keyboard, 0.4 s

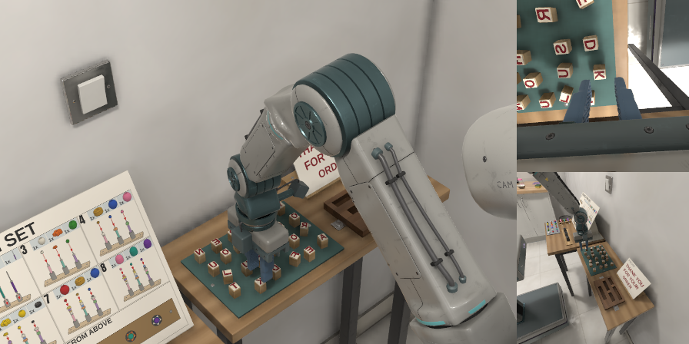R -27 994 913, 1 100 -1, 63 -1 -78, 27. Base. Camera 1056, -2 64 76, 100 3 0

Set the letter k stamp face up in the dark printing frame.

> a2 f28 w2
